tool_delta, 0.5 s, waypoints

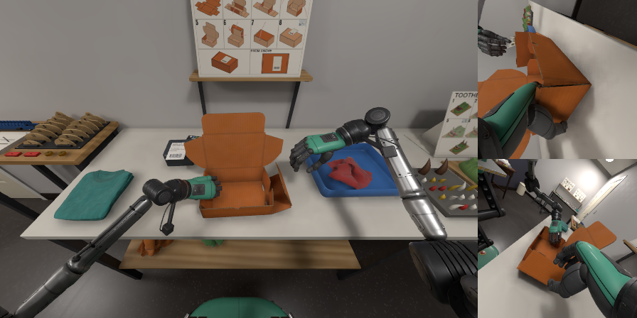R 207 375 351, -29 96 -2, -96 -29 -5, 34, tips 15 22 124, 20 70 125, 4 71 125, -13 72 121, -28 73 109. L -117 510 358, -6 78 63, -100 -3 -6, 33, tips 15 -21 124, 21 -71 126, 4 -67 125, -13 -67 122, -28 -70 109. Base. Head 0 38. Camera 535, 0 69 73, 100 0 0

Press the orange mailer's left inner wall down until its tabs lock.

R500500500500500500501t500500500i500500500r500499500l500500500 L501502501500500500467t502477494i500514496m500506497r500503500l500505500 B500500500 E500499
